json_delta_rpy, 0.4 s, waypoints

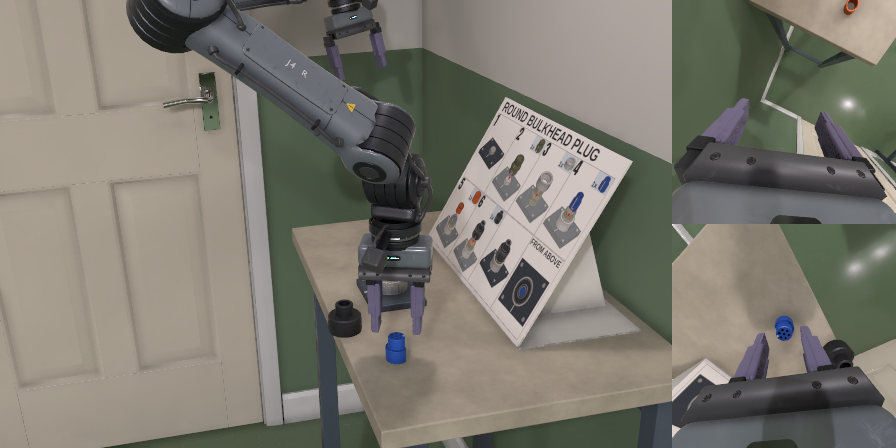R 210 -480 59, 0 0 -100, -82 57 0, 46. L 485 202 278, 16 -15 -98, -99 -5 -16, 94. Base. Camera -233 -1335 584, 36 86 -37, 91 -40 -4

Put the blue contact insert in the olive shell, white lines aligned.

{"right": {"position": {"x": -0.5, "y": 0.2, "z": -11.6}, "rotation": {"roll": 0.0, "pitch": 0.0, "yaw": 0.1}}, "left": {"position": {"x": 0.0, "y": -0.1, "z": 0.0}}, "base": {"forward": -0.2, "left": -0.1, "turn_left": 0.0}}
